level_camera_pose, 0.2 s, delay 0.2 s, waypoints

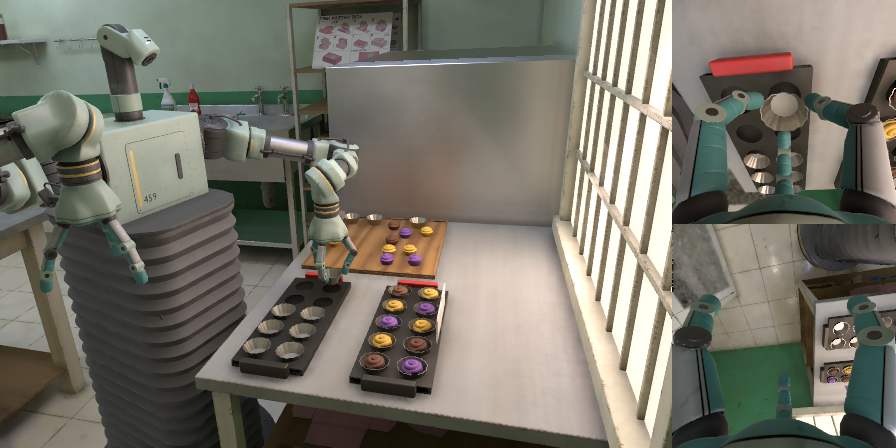R -399 345 757, 0 100 0, 81 0 59, 142, tips 0 -82 147, 71 41 147, -71 41 147. L -43 559 1150, 0 100 0, 99 0 16, 54, tips 0 35 146, 31 -17 147, -30 -17 147. Base. Camera 623, -2 35 94, 100 5 0
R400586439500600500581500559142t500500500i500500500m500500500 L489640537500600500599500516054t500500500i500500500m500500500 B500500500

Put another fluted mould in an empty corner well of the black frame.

R400586439500600500580500560142 L489647538500600500599500516040t500497500i496502499m504503499
